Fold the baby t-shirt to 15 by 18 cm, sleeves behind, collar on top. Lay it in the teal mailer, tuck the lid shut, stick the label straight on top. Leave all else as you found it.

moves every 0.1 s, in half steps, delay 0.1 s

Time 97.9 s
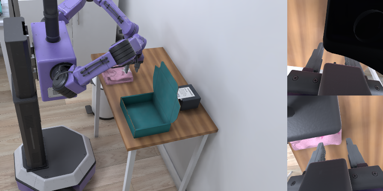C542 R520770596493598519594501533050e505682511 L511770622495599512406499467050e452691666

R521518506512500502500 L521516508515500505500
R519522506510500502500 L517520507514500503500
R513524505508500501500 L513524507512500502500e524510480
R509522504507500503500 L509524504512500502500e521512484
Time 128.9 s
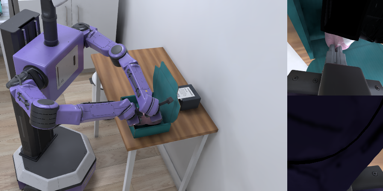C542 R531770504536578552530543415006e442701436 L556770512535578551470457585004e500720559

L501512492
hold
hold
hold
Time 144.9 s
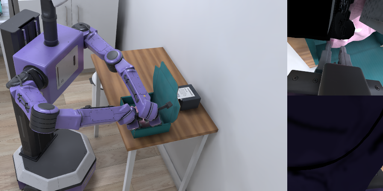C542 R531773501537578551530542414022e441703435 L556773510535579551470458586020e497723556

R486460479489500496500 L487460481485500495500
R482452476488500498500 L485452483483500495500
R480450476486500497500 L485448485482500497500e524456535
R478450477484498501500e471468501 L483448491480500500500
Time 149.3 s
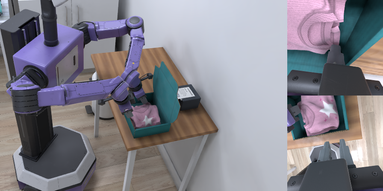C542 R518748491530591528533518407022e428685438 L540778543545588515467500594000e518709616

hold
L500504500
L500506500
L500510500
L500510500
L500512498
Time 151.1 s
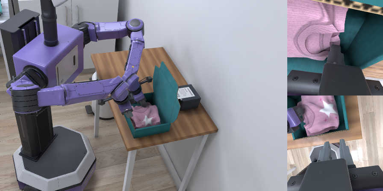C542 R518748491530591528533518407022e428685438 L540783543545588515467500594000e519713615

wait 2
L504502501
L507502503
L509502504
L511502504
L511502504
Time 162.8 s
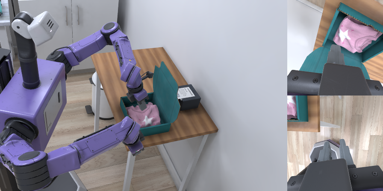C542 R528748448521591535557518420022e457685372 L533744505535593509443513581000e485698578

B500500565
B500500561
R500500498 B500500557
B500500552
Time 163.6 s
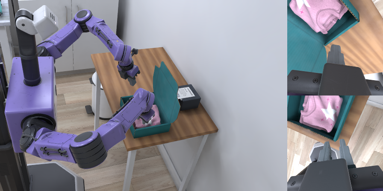C542 R533748487509591539579518441022e488685392 L520744542531593520421513560000e452698598

R500498498 B500500525
B500500519
L500500498 B500500513
R501500496 B500500508
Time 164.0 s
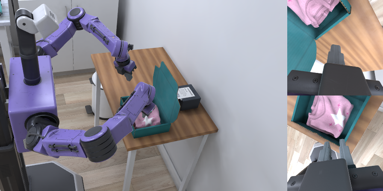C542 R532748495507591540582517446022e493685397 L516745549529593521417513555000e445698600

hold
L500498498
hold
hold
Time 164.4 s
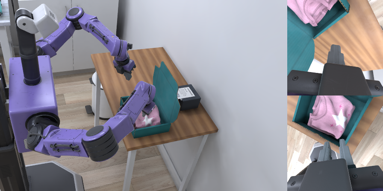C542 R532748495507591540582518446022e493685398 L516744549529593522417513554000e444698600

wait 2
R500492500e500492500 L500492500e500492500
R500476500e500476500 L500476500e500476500
R500456500e500458500 L500456500e500458500
R500438500e498444500 L498438500e498442500
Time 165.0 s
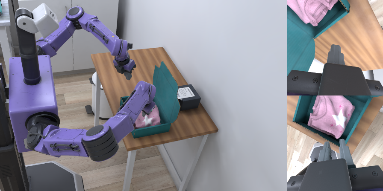C542 R532746495507591540582518446022e493683397 L516742549529593522417513554000e444695600

R498430500e498438500 L498432500e498436498
R500430500e498438500 L500432500e498436498
R500438500e498440500 L500438500e500440500
R500450500e502444500 L500450500e502446500
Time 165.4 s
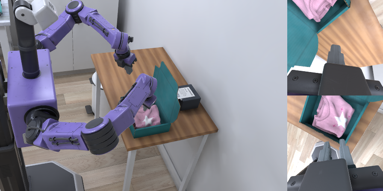C542 R532736495507591540582518446022e493673397 L516732549529593522417513554000e444685600

R500468500e502458500 L500468500e502462502
hold
hold
hold
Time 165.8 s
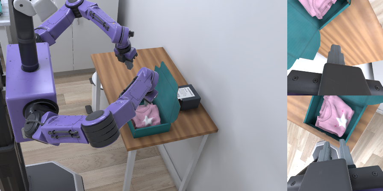C542 R532731495507591540582518446022e493668397 L516727549529593522417513554000e444680600

hold
hold
R509492494500494498504 L497494506496496501526
R518486489498488498500 L494492511489490504500
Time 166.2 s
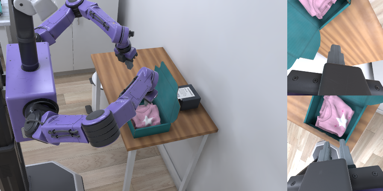C542 R532730495507591540583517446026e493668397 L516727549529593521417513554000e444680600

R528480483497482495500 L495490515484484507500
R534478482497480495500 L495490517480482508500
R538478481497476493500 L498488520480480510500
R543478480497474493500 L500488520478478510500
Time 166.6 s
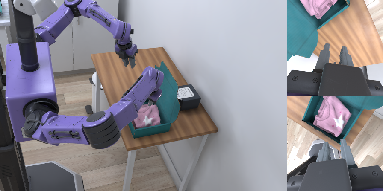C542 R536728492505592540587515454026e494669397 L515726551525596516413515547026e442680601

R545480480496472491500 L504488519476476510500
R548482481496470491500 L509490518473474511500
R550482485496470491500 L515490519473474511500
R551486487496468491500 L519492518471472513500
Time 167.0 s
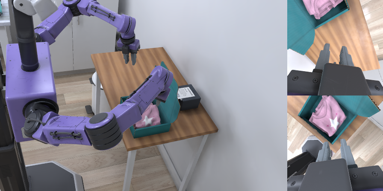C542 R545724489503592538595510469026e496671398 L516724555517599504406514531026e441681603

R552488492496468491500 L525494517471472513500
R552490494496466491500 L530494516469472512500
R553492498496466491500 L536494515469472512500
R553494502496466491500 L538496515469472512500e522516494
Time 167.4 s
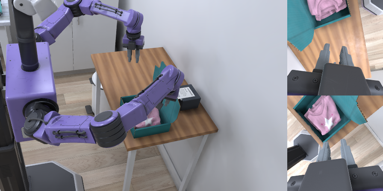C542 R553723488500593536599505487026e499673403 L520723557510599490402511514026e442682602

R552496506498466491500 L542496514471470513500e524516490
R549498509498468491500 L544498513471472513500
R546504513499468494500 L546496513471472511500
R546508515499468496500 L549498511474472509500
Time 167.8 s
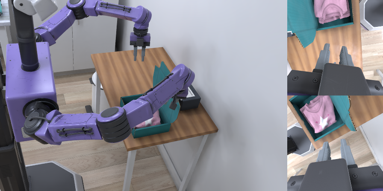C542 R561722489498594535600501505026e503676410 L527722559505597476400505497026e446684600

R544510516500470498500 L550500514478472508500
R543514520500470500500 L557504513485470505500
R541516520500472500500 L564512514491470502500
R537518519500474500500 L573520514496470501500
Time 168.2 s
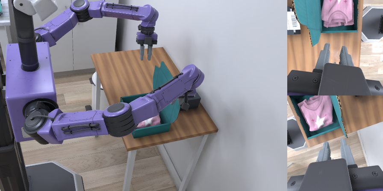C542 R567724492492594534598501522026e507680420 L536723561506594467402500482026e451685597

R535518517500476498500 L575526512498472500500
R530518516500480498500 L571526511500474500500
R522512512500486498500 L551518508500482498500
hold
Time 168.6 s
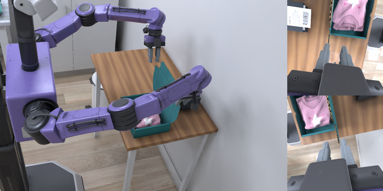C542 R573727494489594533594500533026e510684429 L547726563510594467405499468026e458687590

R504502503 L512504502
hold
hold
hold
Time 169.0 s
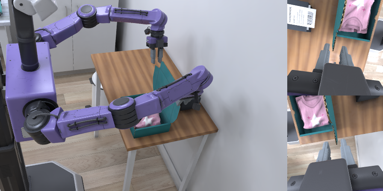C542 R573727495489594533594500534026e510685430 L548727564511594468406500466026e459687589

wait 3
R500500502
hold
hold
R500500500
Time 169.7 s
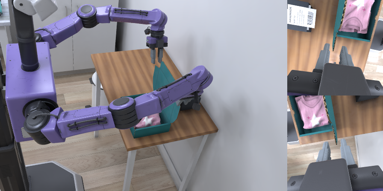C542 R573727495489594533594500534026e510685431 L548727564511594468406500466026e459687589

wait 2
L491500496502492502540e494502509
L481500490503484507540
L472500487502478509540
L469500482502476509528
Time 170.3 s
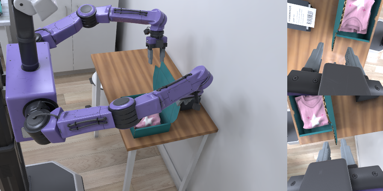C542 R573727495489594532594500534026e510685431 L547727563511594469408499462070e457687591

L467502480504474509500
L466502477504474511500
L466504475504472511500
L466506475504472511500
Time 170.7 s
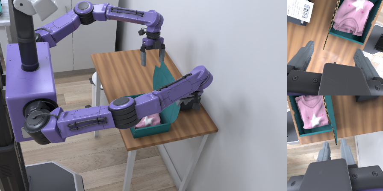C542 R573727495489594533594500534026e510685431 L542727560511596473414495449094e454684593

L467506471504470511500
L465506471504468513500
L466508467504466513500
L466508465504466513500e492482499
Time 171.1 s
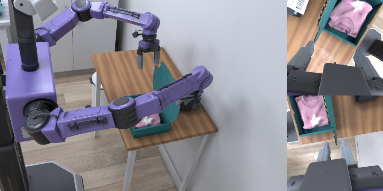C542 R573727495489594533594500534026e510685431 L536728555509597476424492436094e451680594

L469512461504462513500e493482497
L470516456504456511500e493480495
L469524449504452511500e496476489
L470530441504448511500e499476484
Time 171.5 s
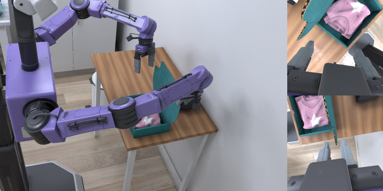C542 R573727495489594532594500534026e510685431 L532730550508598480437489423094e450678594

L472536436504448511500
L473542430504448511500
L475548428504448511500
L477552428504448511500
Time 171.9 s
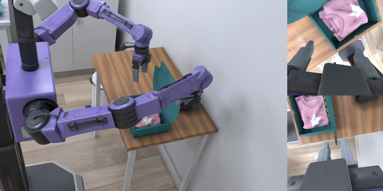C542 R573727495489594532594500534026e510685431 L527736539507599485466488407094e451673589

L481554431504448509500
L482556435504448509500e527488454
L484558444504448509500
L487558453502450509500
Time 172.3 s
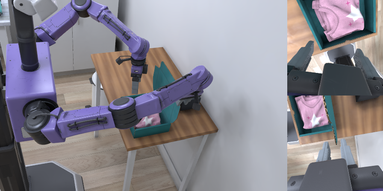C542 R573727495489594532594500534026e510685431 L524745528505599489494490401094e455670581

L489556463502456509500
L491554472501462506500
L492554478501472504500
L493554482502480502500
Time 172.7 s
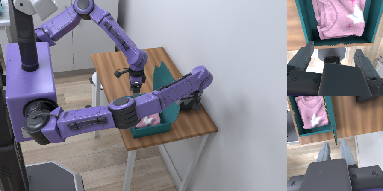C542 R573727495489594532594500534026e510685431 L522753522503600492518491402094e459670575

L493554484502486502500
L494552489502490502500e519518487
L496552489502490502500
L496552491502490500500
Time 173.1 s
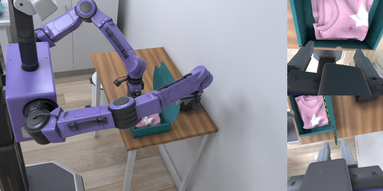C542 R573727495489594533594500534026e510685431 L521762520502600493526493404094e462672573

L497552493502490500500
L497552493500492500500
L499550496500492500500
L498546498500492500500
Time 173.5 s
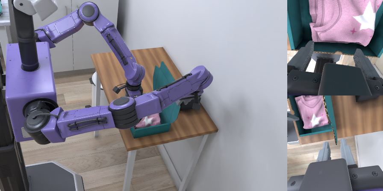C542 R573727495489594533594500534026e510685431 L521770519502600494531493405094e465675570

L498532500
hold
L500506500
hold
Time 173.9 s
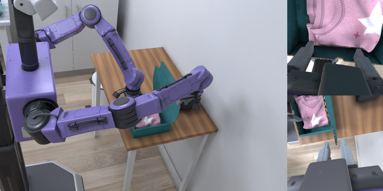C542 R573727495489594533594500534026e510685431 L521775519502600494534494406094e466676569

hold
hold
L500502500
L500506500
L500510498e504510503
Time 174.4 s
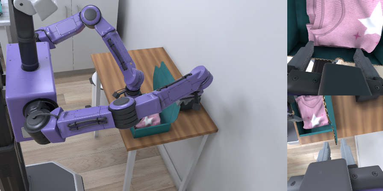C542 R573727495489594533594500534026e510685431 L521776519502600494534494406094e466676569

L500512498
L500514498
L500514500
L500516500
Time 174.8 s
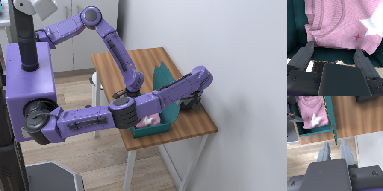C542 R573727495489594533594500534026e510685431 L521778519502600494534494406094e467678569

L500516500
L500516500
L500516498
L500516498
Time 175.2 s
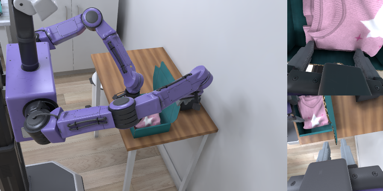C542 R573727495489594533594500534026e510685431 L521780519502600494534494406094e467679569

L498516498
L498514500
L500514500
L500512500
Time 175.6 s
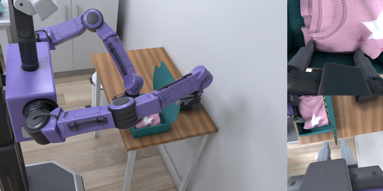C542 R573727495489594533594500534026e510685431 L521783518502600494534494406094e468680568

L500510500
hold
hold
L500500500
hold
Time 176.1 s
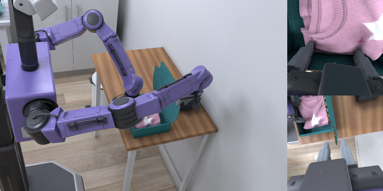C542 R573727495489594533594500534026e510685431 L521783518502600494534494406094e468681568

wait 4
L504502501
L507502503
L509502504
L511502504
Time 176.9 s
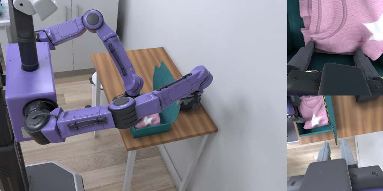C542 R573727495489594533594500534026e510685431 L521783519502600494534494406094e468681568

L513502505
L513502505
L511502504
L511502504
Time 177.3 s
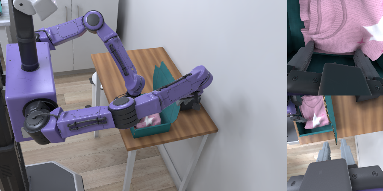C542 R573727495489594533594500534026e510685431 L523783519502600494534494406094e469682568

L511502504
L511502504
L513502505
L513502505
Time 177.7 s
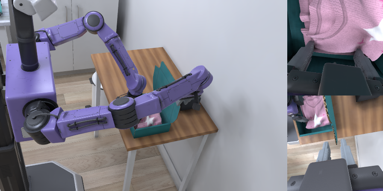C542 R573727495489594533594500534026e510685431 L525783520502600494534494406094e469683567

hold
hold
hold
hold
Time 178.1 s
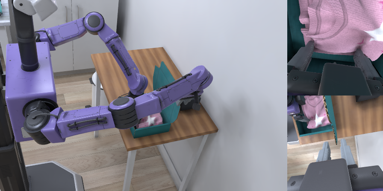C542 R573727495489594533594500534026e510685431 L526783520502600494534494406094e470683567

L502490500
L500480500
L500466502
L498458502
L498452502500502500500
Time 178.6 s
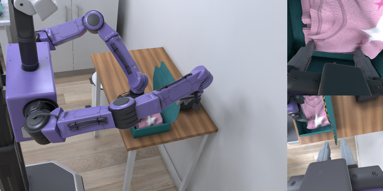C542 R573727495489594533594500534026e510685431 L526779521502600494534494406094e468681568

L497446504500504500500e485478513
L497442504500508500500
L497438504498510500500
L495436503498512498500
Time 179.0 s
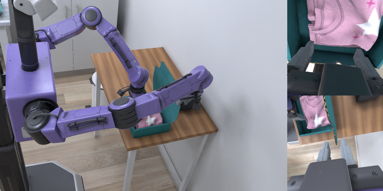C542 R573727495489594533594500534026e510685431 L526771521502600494531493405094e466677570

L495434505498512498500
L493434503498512498500
L493436505498512500500e478480518
L493440505498512500500e480484519
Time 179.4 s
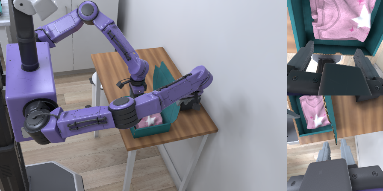C542 R573727495489594533594500534026e510685431 L525760522503600492525492403094e462672572

L495446505498510500500
L497462504500508500500
hold
hold
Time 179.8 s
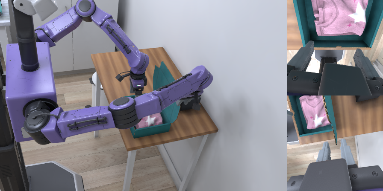C542 R573727495489594533594500534026e510685431 L524754522503600492520491402094e460670574

L500496500
hold
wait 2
L500500500
L499496504498504500493
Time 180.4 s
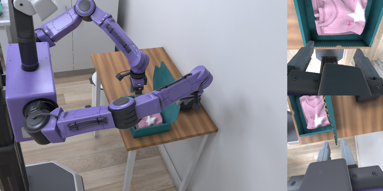C542 R573727495489594533594500534026e510685431 L524753522503600492519492402094e460670574

L499486514498510498500
L497476524499516496493
L498468530499522496500
L498466534499526496493
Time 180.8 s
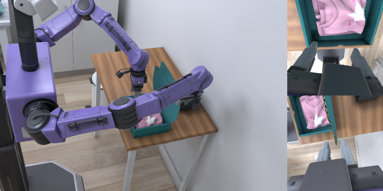C542 R573727495489594533594500534026e510685431 L524750525504600491512491401079e458670577

L499464536497530495500
L503462539497532493493
L504460542497534493500
L506460544497534493493
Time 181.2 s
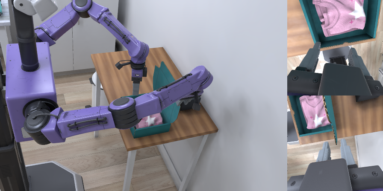C542 R573727495489594533594500534026e510685431 L524745530505599489498489401065e455670581

L508460544497536493500e481514537
L510460545497538493493e483516535
L512462545497540493500e486518532
L514464545498540491493e489518528
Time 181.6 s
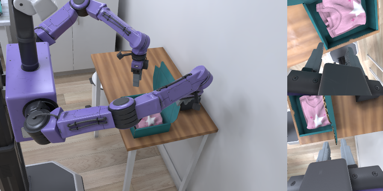C542 R573727495489594533594500534026e510685431 L526738538506599486475488404051e451672588

L518466546498540491500
L518468544498542491493
L520470545498542491500
L522474543498542491493
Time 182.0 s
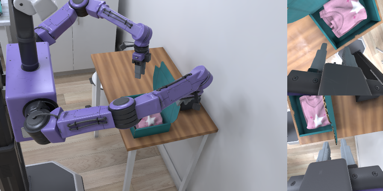C542 R573727495489594533594500534026e510685431 L529733545507598483454488412037e450675592

L525478541498542491500
L527482540498542491495
L527486538496540491500
L530488536496540489500
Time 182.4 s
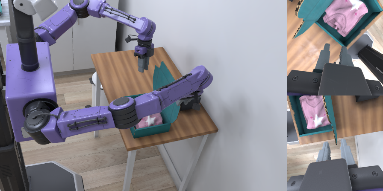C542 R573727495489594533594500534026e510685431 L533730551508598479434489425026e450678593

L532490537496538487500e513530507
L534492535496536487500
L536494533494536487500
L537494531494534487500
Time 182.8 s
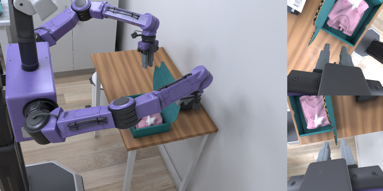C542 R573727495489594533594500534026e510685431 L537728556509597476422492439026e452681594

L539494528496532487500
L538494526496530487500
L538498524496528489500
L536496523496526489500
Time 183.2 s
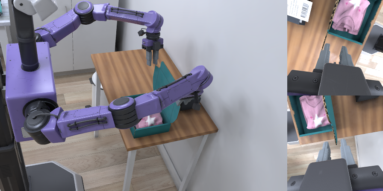C542 R573727495489594532594500534026e510685431 L544727561511595471411496455026e456685592

L535498521498524491500
L527498517498520491500
L517500509
hold
